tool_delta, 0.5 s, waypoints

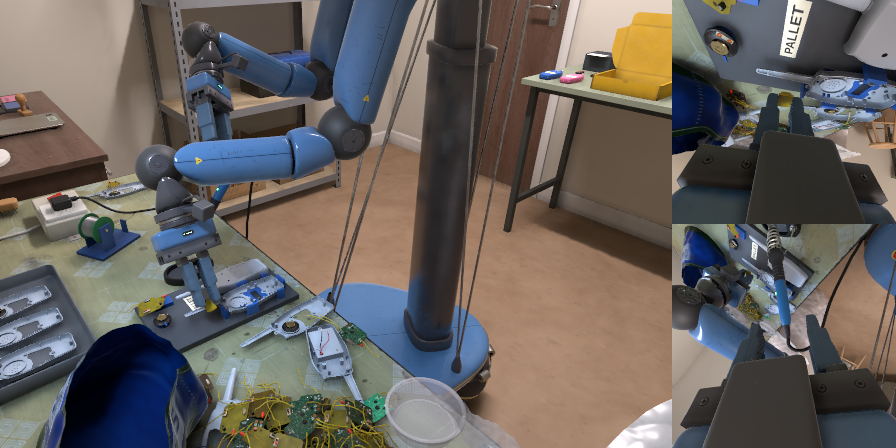R -236 321 921, 21 74 -64, 31 57 76, 50. L -215 491 636, 32 85 -42, 79 0 62, 16. Base. Camera 552, 0 49 87, 100 0 0

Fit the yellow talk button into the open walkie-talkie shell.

R501499499 L513591503500500501499 B500500500
